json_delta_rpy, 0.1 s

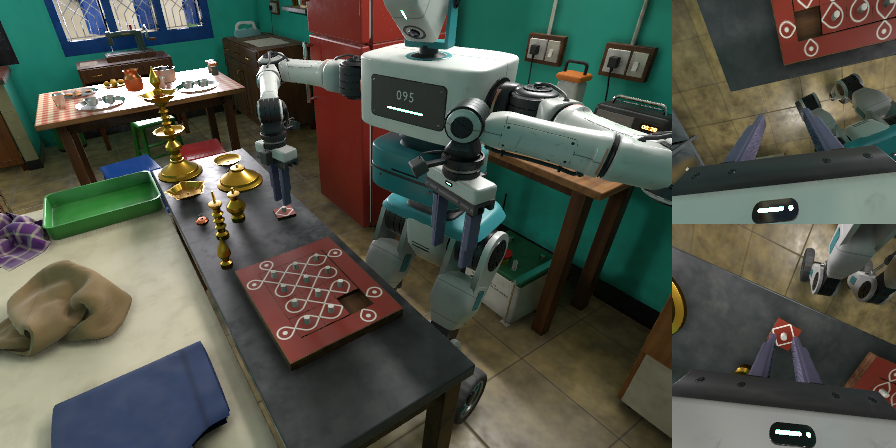R 289 -319 55, 0 1 -100, 0 100 1, 30. L 291 233 146, 0 0 -100, -31 -95 0, 70. Base. Camera 885 550 634, -57 -62 -55, -71 70 -5

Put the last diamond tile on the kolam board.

{}
